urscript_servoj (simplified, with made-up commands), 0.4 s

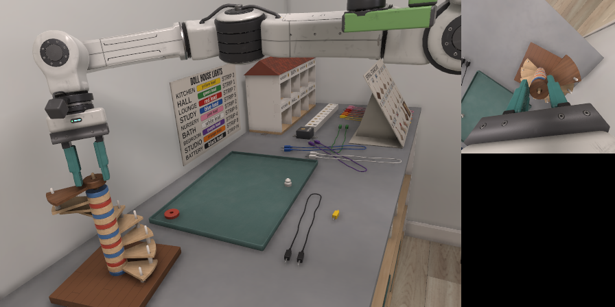R joints -4 94 -100 38 -67 89 -100, 892 327 253, -16 13 -98, 64 77 0, 38. Torso joints 407. Base. Camera 351 672 509, 51 -77 -38, -85 -51 -10
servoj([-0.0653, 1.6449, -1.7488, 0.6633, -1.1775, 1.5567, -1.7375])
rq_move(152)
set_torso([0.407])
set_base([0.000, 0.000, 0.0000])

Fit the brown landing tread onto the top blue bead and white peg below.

servoj([-0.0650, 1.6318, -1.7519, 0.6628, -1.1823, 1.5476, -1.7488])
rq_move(114)
set_base([0.000, 0.000, -0.0001])
